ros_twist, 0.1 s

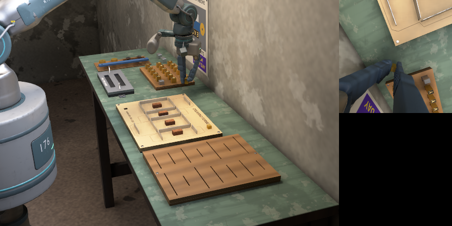R 525 504 36, 0 1 -100, -97 24 0, 10. Base. Camera 681 -1115 651, -12 90 -42, 99 12 -3

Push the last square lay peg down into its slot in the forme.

twist: {linear: {x: -0.188, y: -0.186, z: 0.032}, angular: {x: 0.02, y: 0.08, z: -0.87}}
gripper: {position: 0.000}
cmd_vel: {linear: {x: 0.000, y: 0.000}, angular: {z: 0.00}}
